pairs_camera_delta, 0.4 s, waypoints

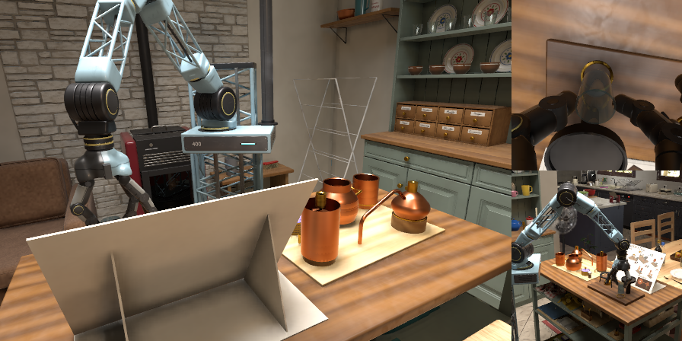R -345 120 751, 1 96 28, 82 -17 54, 38, tips 0 -33 176, 30 94 176, 0 28 178, -30 94 176. Camera 436, -3 -96 -28

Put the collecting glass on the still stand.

position x=+1 y=+3 z=+0 rotation rx=-0.3 ry=+0.0 rz=+0.1 grip=-14 thumb thumb_x=+0 thumb_y=+7 thumb_z=-2 index index_x=+0 index_y=+0 index_z=+0 middle middle_x=+0 middle_y=-12 middle_z=-3 ring ring_x=+0 ring_y=+0 ring_z=+0
